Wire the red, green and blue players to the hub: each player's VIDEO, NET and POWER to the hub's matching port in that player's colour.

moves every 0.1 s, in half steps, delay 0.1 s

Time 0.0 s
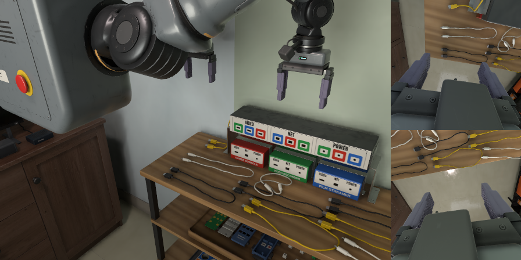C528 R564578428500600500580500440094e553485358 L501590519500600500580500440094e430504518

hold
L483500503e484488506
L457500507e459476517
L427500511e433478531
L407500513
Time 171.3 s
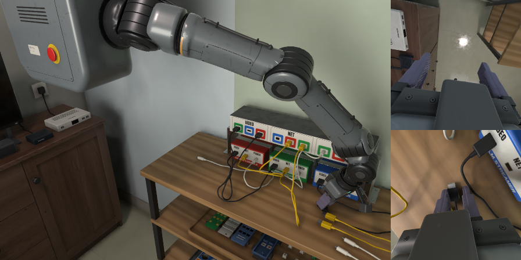C528 R596673441479591536588501548027e550555413 L397590587500600500580500440094e327510574

R498504495498500495505
R496494498
R494494499
R496496500
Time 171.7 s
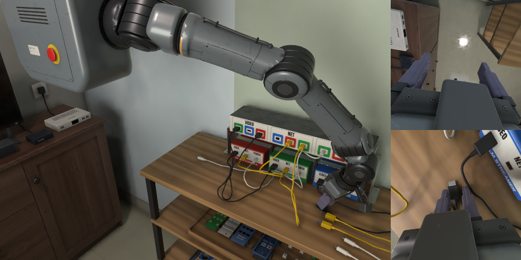C528 R596673440480591535588501548026e550553412 L397590587500600500580500440094e327510574

R498506499
R499514497
R499516497
R502510496
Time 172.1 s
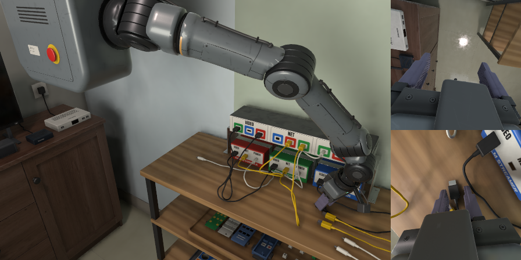C528 R595673440481592535588500548032e550554411 L397590587500600500580500440094e327510574

R501506498
hold
hold
hold
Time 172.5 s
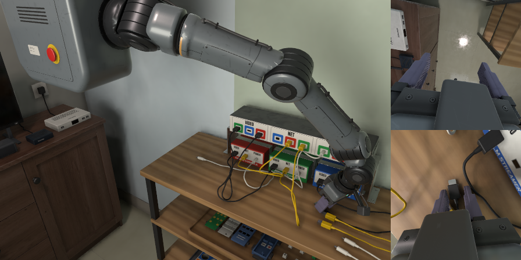C528 R595675440481592535588500548032e550555412 L397590587500600500580500440094e327510574

R502500501500500500469
hold
hold
hold
hold
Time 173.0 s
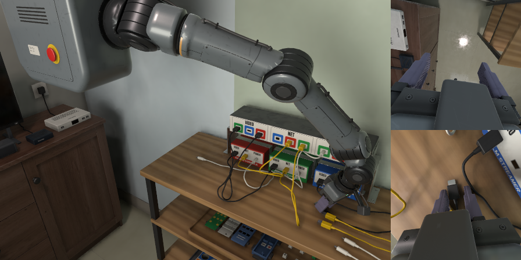C528 R596675440481592536588500548031e550555412 L397590587500600500580500440094e327510574

hold
hold
hold
R500486500
R500458500
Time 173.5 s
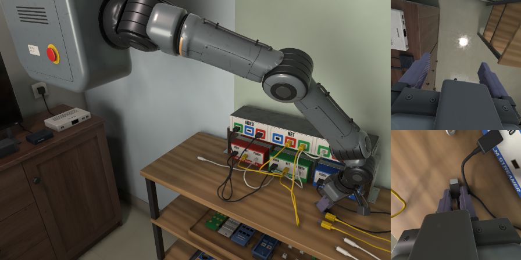C528 R596675440481592536588500548019e550555412 L397590587500600500580500440094e327510574

R502432501
R500414500500502500500
R494404504499504502500
R490398507501504503500
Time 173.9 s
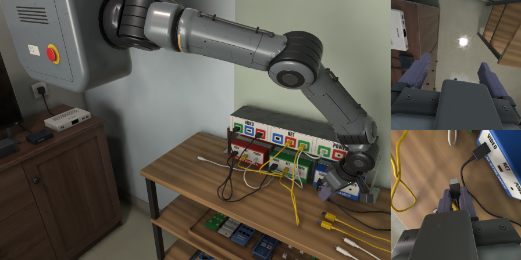C528 R596662440482592536588499547019e551543404 L397590587500600500580500440094e327510574

R487396514501506503500
R481398518499510502500
R468408532499516502500
R454424547502524501500
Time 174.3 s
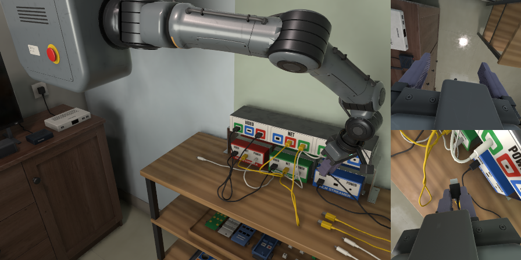C528 R593639443483592536591500542019e546532390 L397590587500600500580500440094e327510574

R443446558502532501500
R436470563499536502500e473502464
R435486567499538502500e483508479
R434494569502538501500
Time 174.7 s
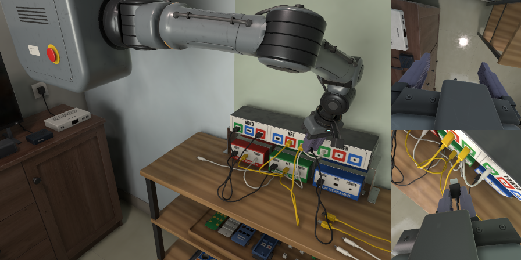C528 R581627454492592539598500521019e539530379 L397590587500600500580500440094e327510574

R435498567503536499500
R433502562500536500500
R434500564500538500500
R435500565500538500500
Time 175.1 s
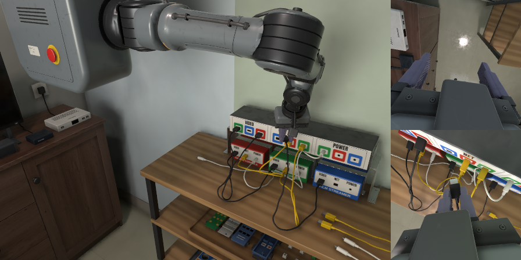C528 R566626469503592540600500492019e539530378 L397590587500600500580500440094e327510574

R434500564501538503500
R434500564501538503500
R434504564500536500500e546498587
R434510564500536500500
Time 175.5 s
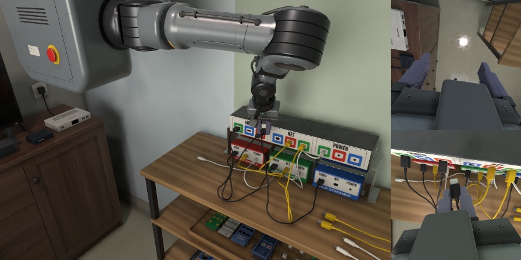C528 R552626483514592538593500464019e546531389 L397590587500600500580500440094e327510574

R444522560500534500500
R459546552499528502500
R482552545500518500500
R502544534500508500500
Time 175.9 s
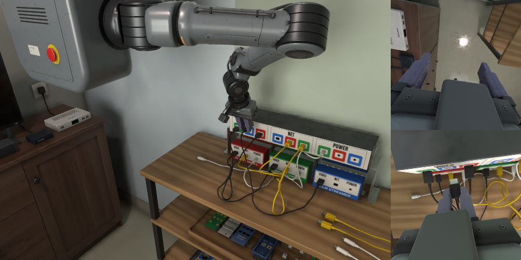C528 R540632496523592533582500443019e555532413 L397590587500600500580500440094e327510574

R511528520
R507512508
hold
hold
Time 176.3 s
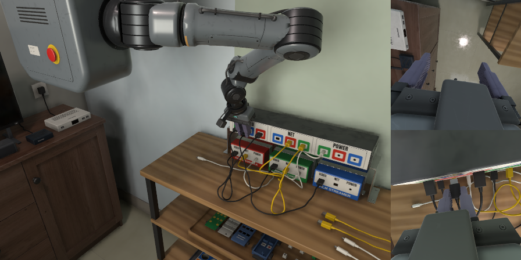C528 R541639501524592532580500440019e556535421 L397590587500600500580500440094e327510574

R505498504501500498500
R510498511
R510498516503500499500
R512494517503500497500
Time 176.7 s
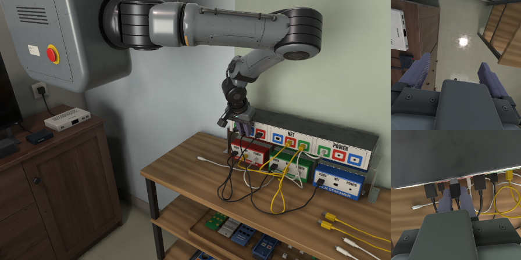C528 R542638502524591532580500440019e556535422 L397590587500600500580500440094e327510574

R517494521504500495500
R521492527507500494500
R522490530507502494500e501496512
R526488534507502494500e501496512
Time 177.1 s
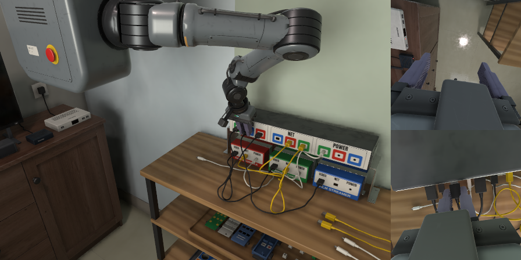C528 R542639503525591533580500441019e556535422 L396591586500600500580500440094e327510574

R524486530507502494500e501496507
R521488527
R517490521507500494500
R510494511505500498500
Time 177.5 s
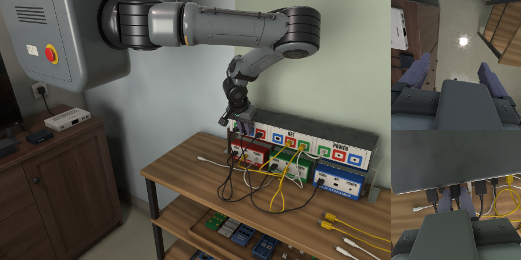C528 R543638504525591532580499440019e556535424 L396591586500600500580500440094e327510574

R506498505503500499500
R500500500500500500500
R501500498
hold
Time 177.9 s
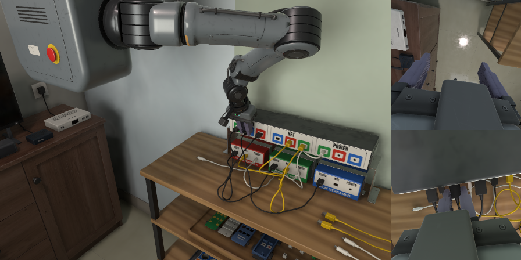C528 R543638504525591532580500440019e556535423 L397590587500600500580500440094e327510574

hold
R500500500500500500510
hold
hold
hold
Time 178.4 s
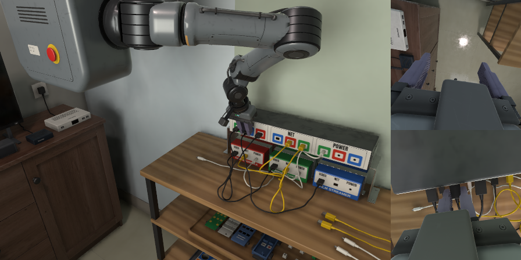C528 R543638504525591533580500440019e556535423 L397590587500600500580500440094e327510574

hold
hold
R496490494
R488470483
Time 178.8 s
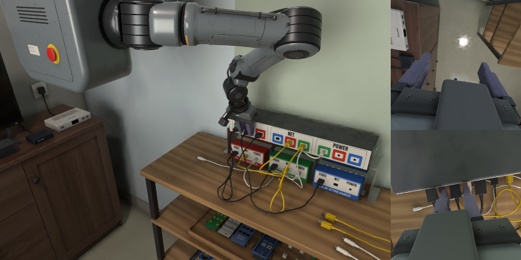C528 R543638504525591533580500440029e556535423 L397590587500600500580500440094e327510574

R484456477
R484456477
R487468485
R494486493
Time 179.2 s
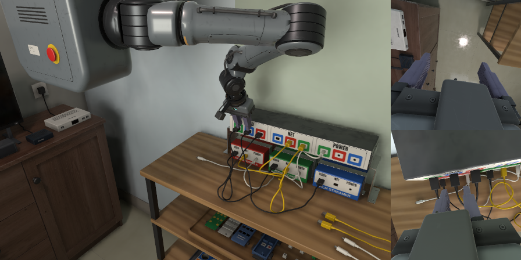C528 R539630499525591533580500440029e556532417 L397590587500600500580500440094e327510574

hold
hold
hold
B500496500
B500484500
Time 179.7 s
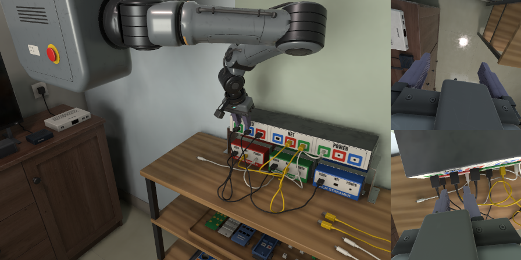C528 R539629499525591533580500440029e555532416 L397590587500600500580500440094e327510574

B500468500
B500455500
B500450500
B500452500
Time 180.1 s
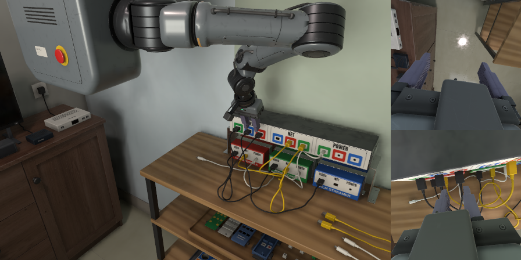C528 R549629491525591533580500440029e565532409 L406590580500600500580500440094e336510566

B500462500
B500478500
hold
hold
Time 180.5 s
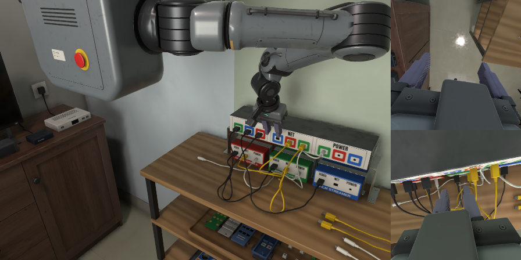C528 R563628481525591532580500440029e578532399 L421591569500600500580500440094e350510556

hold
hold
hold
hold
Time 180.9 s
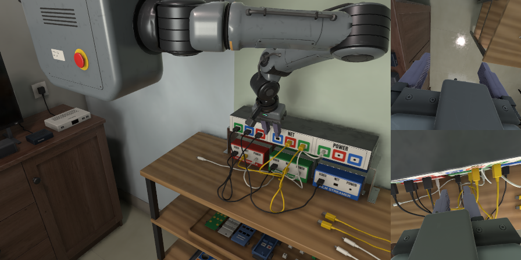C528 R562629482525591533580500440029e578532399 L419590570500600500580500440094e349510557

R508498488500490500500
R518496475500478500500
R525494463500470500500
R529494460500466500500
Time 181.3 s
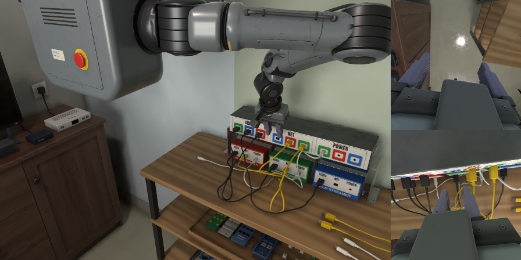C528 R564628479522591534585500447029e577531393 L420590570500600500580500440094e349510557

R532496458500462500500
R532496458500462500500
R530496457500462500500
R530496457500462500500
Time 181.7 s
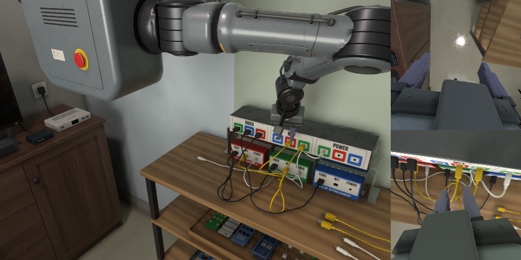C528 R570627470512591539596500471029e571531376 L420590570500600500580500440094e349510556

R531498455500462500500
R531498455500462500500
R531500455500462500500
R533500456500462500500
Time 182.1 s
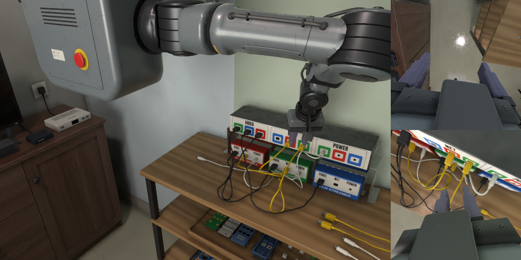C528 R576627461502591541600500496029e565530366 L420590570500600500580500440094e349510556

R531502455500462500500
R531504455500462500500
R531512455500462500500
R531522455500462500500
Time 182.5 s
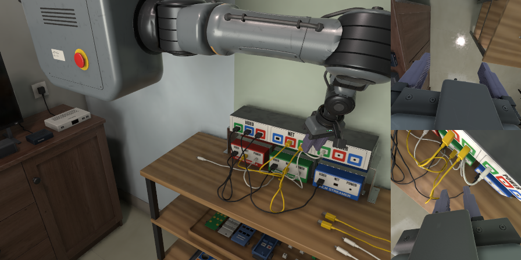C528 R584627450488591539596500529029e563530363 L420590570500600500580500440094e349510556

R532538453500462500500
R530554452500462500500
R531570455498464499500
R531584455498464499500
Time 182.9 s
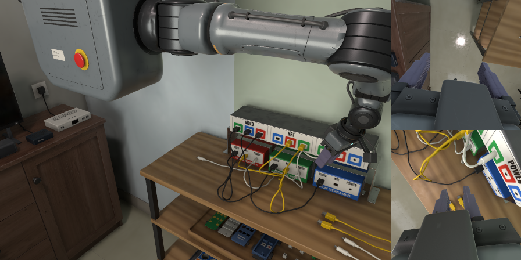C528 R591635440477591534584500555029e566530367 L420590570500600500580500440094e349510557

R530592459501466498500e535520568
R526592461501470498500e529534568
R523574469499476497500e518534557
R513556475498482499500e512534543
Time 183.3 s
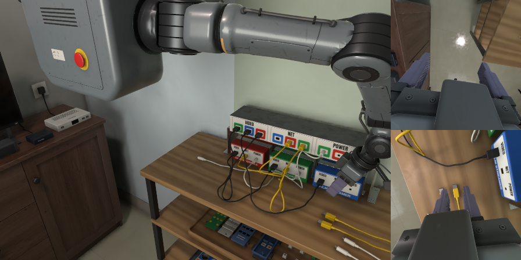C528 R598654431469591528567500574029e573536382 L420590570500600500580500440094e349510557

R509526489e505516522
R502508496
hold
R500500500
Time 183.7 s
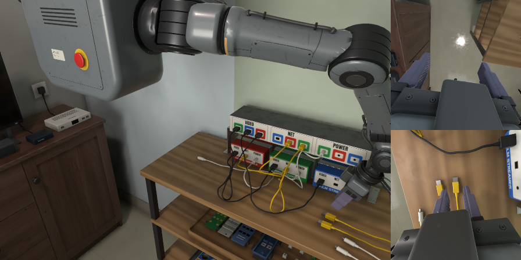C528 R599662428467591525561500580029e574540388 L420590570500600500580500440094e349510557

R499504502
R495522502500506500500
R490540502500512500500
R491548500500512500500
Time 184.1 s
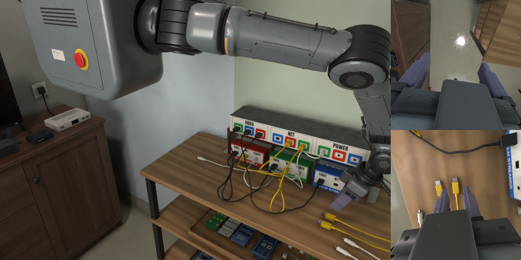C528 R599664428468591525562500578029e574541388 L420590570500600500580500440094e349510557

R495546502501510498500
R497538503
R498528499
R500514500
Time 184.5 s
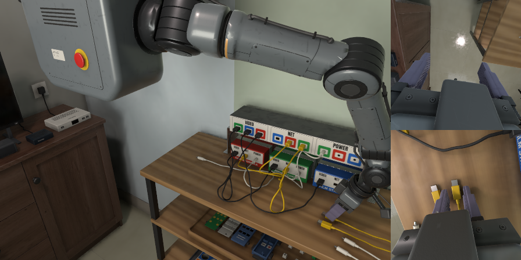C528 R598673428470591527567500574029e574547391 L420590570500600500580500440094e349510557

R502504501
hold
hold
R500500500500500500471
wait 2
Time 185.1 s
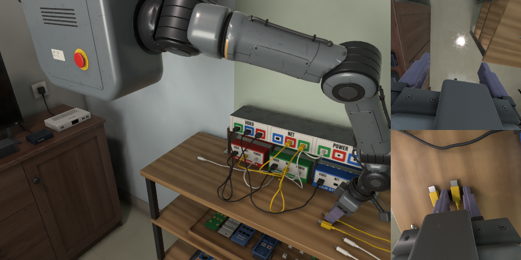C528 R598675428470591528567500574029e574548392 L420590570500600500580500440094e349510557

hold
hold
hold
R500496500
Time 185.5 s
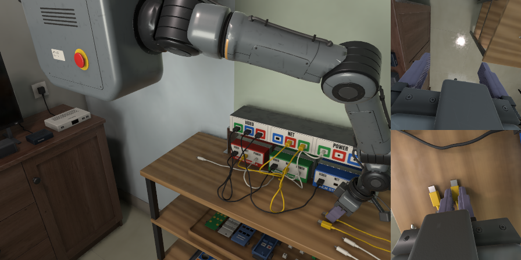C528 R598675428470591528567500574014e574548392 L420590570500600500580500440094e349510557

R500474500
R500450500500502500500
R503436503500512500500
R504442511501520503500
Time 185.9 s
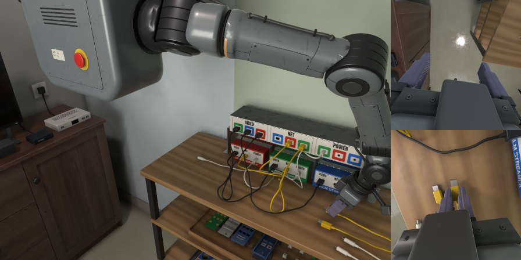C528 R598668428471592528569499573014e574544388 L420590570500600500580500440094e349510557

R502464514501528503500
R503488517500534500500
R503500517500536500500
R505502518500536500500
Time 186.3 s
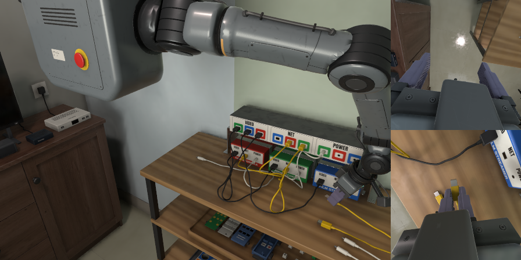C528 R599662431478591534583500555014e572539380 L420590570500600500580500440094e349510557

R507500519500538500500
R505500518500538500500
R504500515500536500500
R504500515500536500500
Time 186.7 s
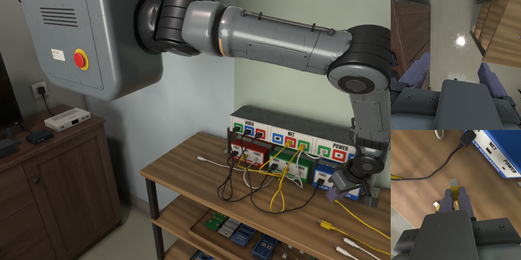C528 R600662435488591539596500530014e570539377 L420590570500600500580500440094e349510557

R506500516500536500500
R506500516500536500500
R504500515500536500500
R504500515500536500500
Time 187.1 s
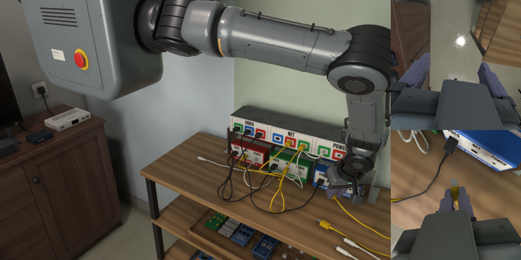C528 R601662439499592540600500502014e570538375 L420590570500600500580500440094e349510557

R506500516501536498500
R504502515500536500500
R505500513500536500500
R506500516500536500500
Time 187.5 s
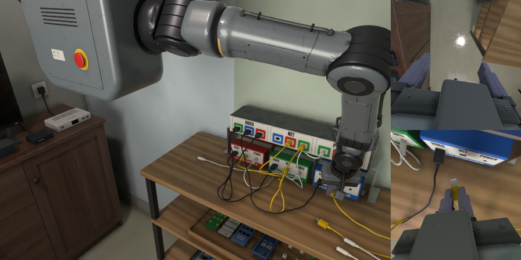C528 R602662442510591539597500475014e569539375 L420590570500600500580500440094e349510557

R504500515500536500500e506500511
R504502515500536500500
R511508518500534500500
R512518523500528500500
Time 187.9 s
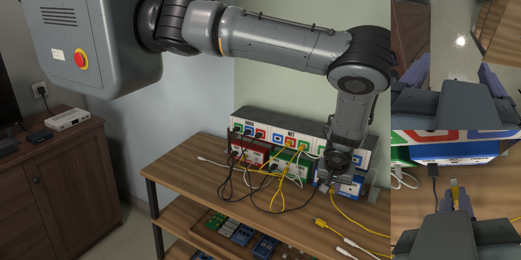C528 R603662445520591535586500449014e570539377 L420590570500600500580500440094e349510557

R514524526500518500500
R516526523
R511516514
hold
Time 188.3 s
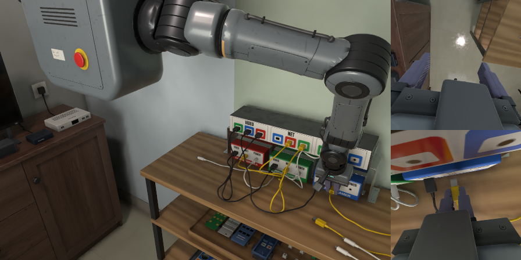C528 R606667450524591533580500440014e572543383 L420590570500600500580500440094e349510557

R500500500
hold
hold
R504500506498502499500
R509500513
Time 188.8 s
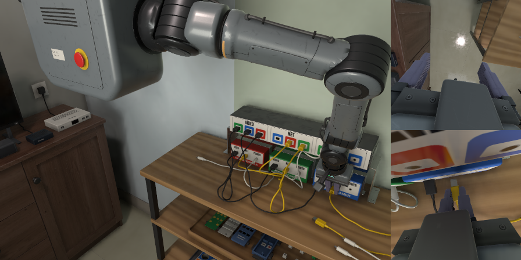C528 R607667451524591533580500440014e572544384 L420590570500600500580500440094e349510557

R512498517501500498500
R511496514
R511496514503500497500
R515494520
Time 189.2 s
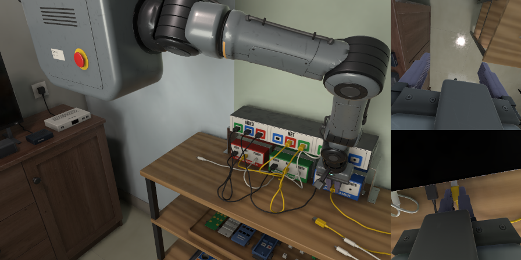C528 R608667453525592532580499440014e573545386 L419590570500600500580500440094e349510557

R517492521504502495500
R520490524
R523488528507500494500
R525488531
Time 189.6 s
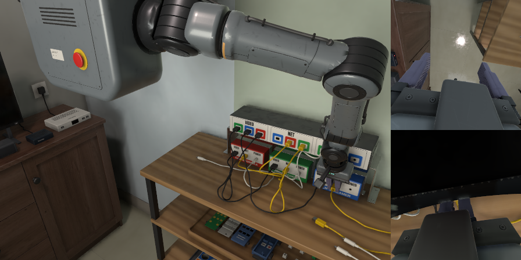C528 R609667454525591532579499439014e573545387 L419590569500600500580500440094e349510557

R523488528
R521488527
R516490518506500496500
R510494511503500497500
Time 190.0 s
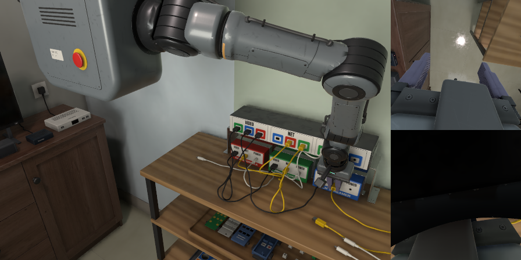C528 R610667455525591532580499440014e573546388 L419591569500600500580500440094e349510557

R505498504501500498500
R500500500499500502500
R500502500
R500502500
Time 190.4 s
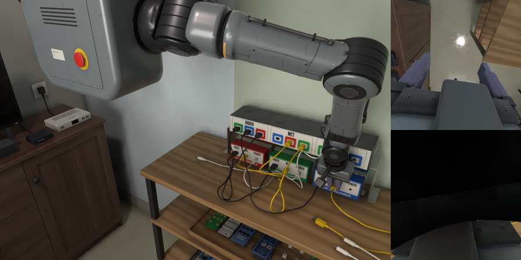C528 R610667455525592532580499440014e573546388 L419590570500600500580500440094e349510557

hold
hold
R501502498498500499510
hold
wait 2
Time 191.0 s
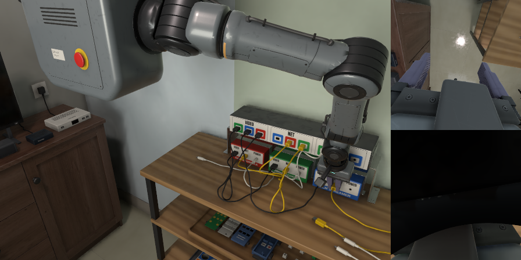C528 R610667455525592531580499440014e573546388 L419590570500600500580500440094e349510557

hold
hold
R495488496
R487468485
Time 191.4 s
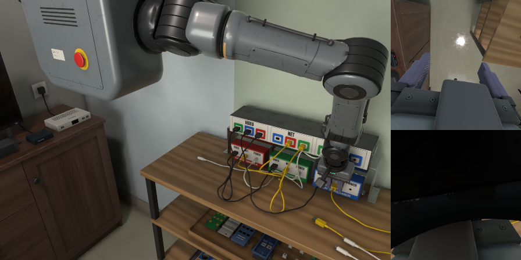C528 R610668454525592531580499440024e573546388 L420590570500600500580500440094e349510557

R481446474500496500503
R479430469502488501500
R479426469502478501500
R481430469500470500500
